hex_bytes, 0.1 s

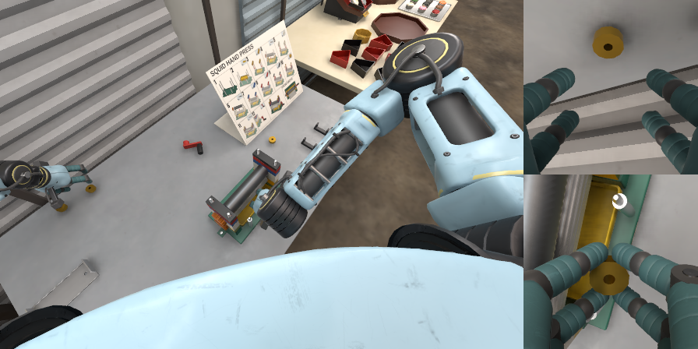R 17 544 195, -9 91 40, 89 25 -37, 2, tips 19 -9 131, 19 9 131, -19 9 131, -19 -9 130. L -620 595 294, -19 90 39, -89 0 -45, 50, tips 18 33 131, 19 -33 131, -19 -34 131, -19 33 131. Base. Camera 673, 0 88 47, 100 0 0

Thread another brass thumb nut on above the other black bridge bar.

800800800800800800FC280080080080080080080080080080080080081F7FB8757E98047CC8EB8007F18008008138008008008008007EE800800800800
